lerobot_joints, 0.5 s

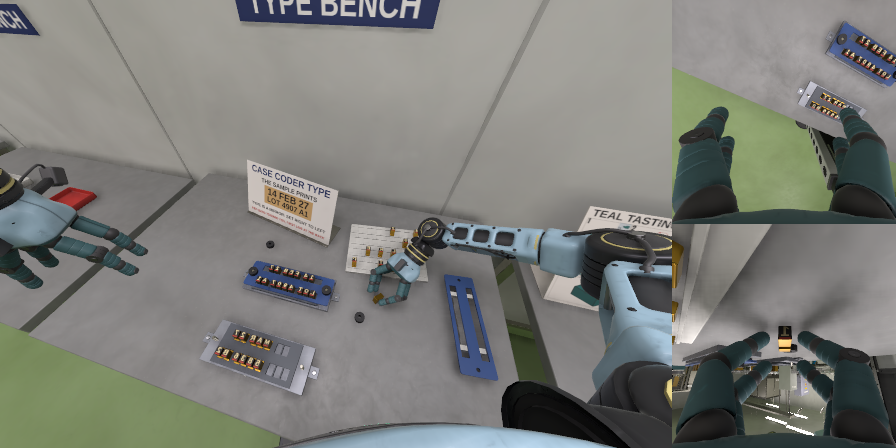R joints 69 58 -103 90 -48 62 -18, 380 -178 31, -32 66 -68, -90 -44 0, 28, tips 18 -22 131, 19 22 131, -19 22 131, -19 -22 131. L joints 122 80 -100 117 -75 106 -51, 383 340 317, 0 0 -100, 0 -100 0, 112, tips 19 66 131, 19 -66 131, -19 -66 131, -19 66 131. Torso joints 781. Base. Camera 132 -13 620, 66 -11 -74, -17 -99 0
{"right_j1.pos": 68.6, "right_j2.pos": 58.2, "right_j3.pos": -103.0, "right_j4.pos": 89.6, "right_j5.pos": -48.1, "right_j6.pos": 62.4, "right_j7.pos": -18.1, "right_grip.pos": 25, "right_thumb_x.pos": 18.4, "right_thumb_y.pos": -22.4, "right_thumb_z.pos": 131.1, "right_index_x.pos": 18.6, "right_index_y.pos": 22.1, "right_index_z.pos": 131.1, "right_middle_x.pos": -18.6, "right_middle_y.pos": 22.4, "right_middle_z.pos": 131.3, "right_ring_x.pos": -18.6, "right_ring_y.pos": -22.1, "right_ring_z.pos": 131.0, "left_j1.pos": 122.1, "left_j2.pos": 79.8, "left_j3.pos": -100.3, "left_j4.pos": 117.1, "left_j5.pos": -75.0, "left_j6.pos": 106.3, "left_j7.pos": -51.0, "left_grip.pos": 100, "left_thumb_x.pos": 18.6, "left_thumb_y.pos": 66.1, "left_thumb_z.pos": 131.0, "left_index_x.pos": 18.6, "left_index_y.pos": -66.1, "left_index_z.pos": 131.0, "left_middle_x.pos": -18.6, "left_middle_y.pos": -66.1, "left_middle_z.pos": 131.0, "left_ring_x.pos": -18.6, "left_ring_y.pos": 66.1, "left_ring_z.pos": 131.0, "t1.pos": 781.4, "forward.pos": 0.0, "left.pos": 0.0, "turn_left.pos": 0.0}

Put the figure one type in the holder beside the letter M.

{"right_j1.pos": 68.2, "right_j2.pos": 57.8, "right_j3.pos": -103.1, "right_j4.pos": 89.1, "right_j5.pos": -48.2, "right_j6.pos": 62.0, "right_j7.pos": -18.4, "right_grip.pos": 16, "right_thumb_x.pos": 18.4, "right_thumb_y.pos": -17.4, "right_thumb_z.pos": 131.1, "right_index_x.pos": 18.6, "right_index_y.pos": 17.1, "right_index_z.pos": 131.1, "right_middle_x.pos": -18.6, "right_middle_y.pos": 17.4, "right_middle_z.pos": 131.3, "right_ring_x.pos": -18.6, "right_ring_y.pos": -17.1, "right_ring_z.pos": 131.0, "left_j1.pos": 122.1, "left_j2.pos": 79.8, "left_j3.pos": -100.3, "left_j4.pos": 117.1, "left_j5.pos": -75.0, "left_j6.pos": 106.3, "left_j7.pos": -51.0, "left_grip.pos": 100, "left_thumb_x.pos": 18.6, "left_thumb_y.pos": 66.1, "left_thumb_z.pos": 131.0, "left_index_x.pos": 18.6, "left_index_y.pos": -66.1, "left_index_z.pos": 131.0, "left_middle_x.pos": -18.6, "left_middle_y.pos": -66.1, "left_middle_z.pos": 131.0, "left_ring_x.pos": -18.6, "left_ring_y.pos": 66.1, "left_ring_z.pos": 131.0, "t1.pos": 781.4, "forward.pos": 0.0, "left.pos": 0.0, "turn_left.pos": 0.0}
